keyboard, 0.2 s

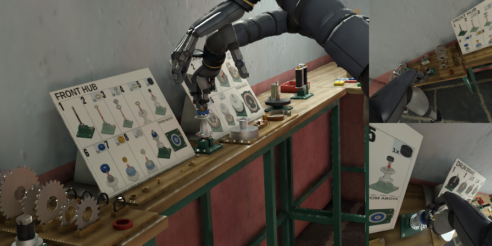R 29 359 1837, 0 100 0, -39 0 92, 8, tips 11 36 123, 24 57 124, 6 61 125, -10 41 57, -21 40 52. L 40 165 1132, 0 100 0, 99 0 -12, 96, tips 15 12 123, 21 -106 124, 4 -106 125, -13 -107 122, -28 -104 102. Base. Camera 1353, -2 22 98, 100 7 0

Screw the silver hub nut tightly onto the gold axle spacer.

R> e1 x8 thumb 2 4 -2 index -1 -2 -1 middle 0 -3 -1 ring 0 1 -1
